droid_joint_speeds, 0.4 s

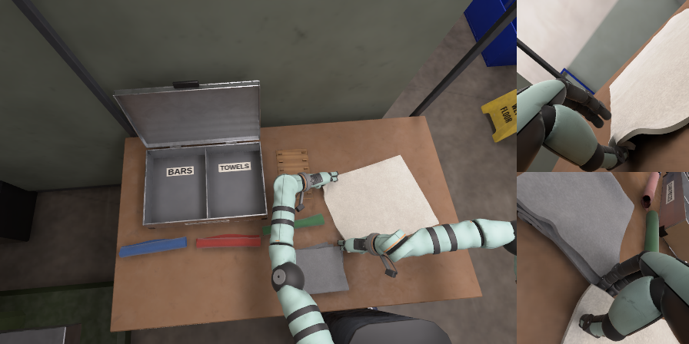R joints 93 29 -91 101 82 -54 37, 416 80 873, 7 -17 -98, 23 96 -15, 26, tips 13 20 104, 18 59 105, 4 59 105. L joints 64 30 -35 38 140 -75 -65, 648 117 878, 14 -48 -87, -21 84 -50, 34, tips 13 -16 104, 18 -63 105, 4 -63 105. Torso joints 238. Base. Camera 339 402 1891, 34 -4 -94, -9 -100 0

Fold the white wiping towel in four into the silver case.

[0.09, 0.08, 0.06, 0.07, 0.08, -0.04, 0.09, 0.68, 0.000, 0.000, 0.000, 0.000, 0.000, 0.000, 0.000, 0.000, 0.000, -0.08, 0.33, -0.15, 0.61, -0.25, 0.23, 0.47, 0.58, 0.000, 0.000, 0.000, 0.000, 0.000, 0.000, 0.000, 0.000, 0.000, 0.000, 0.000, 0.000, 0.000]
